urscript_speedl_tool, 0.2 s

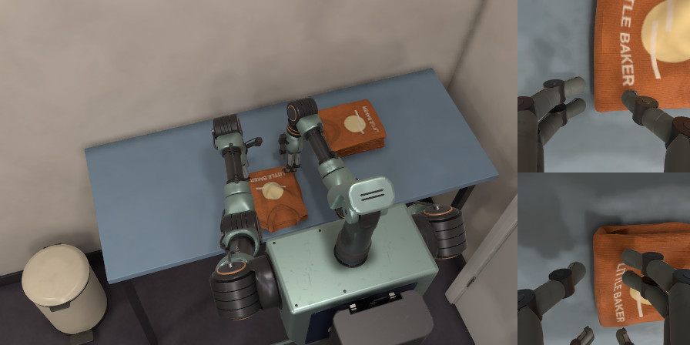R 98 1558 1065, -17 98 -11, 30 -5 -95, 35, tips 0 -26 145, 12 25 147, -12 26 146. L -32 1557 1029, 20 98 1, 28 -5 -96, 34, tips 0 26 145, 12 -25 146, -12 -25 146. Base. Camera 1616, 1 84 55, 100 -1 0

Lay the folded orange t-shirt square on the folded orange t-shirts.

speedl(in_tool([0.000, -0.001, 0.010, 0.00, 0.00, 0.00]), a=5) # right
rq_move(185) # right
set_thumb([0.000, 0.000, 0.000]) # right
set_index([0.000, 0.000, 0.000]) # right
set_middle([0.000, 0.000, 0.000]) # right
speedl(in_tool([-0.002, -0.002, 0.011, 0.00, 0.00, 0.00]), a=5) # left
rq_move(186) # left
set_thumb([0.000, 0.000, 0.000]) # left
set_index([0.000, 0.000, 0.000]) # left
set_middle([0.000, 0.000, 0.000]) # left
set_base([0.000, 0.000, 0.00])
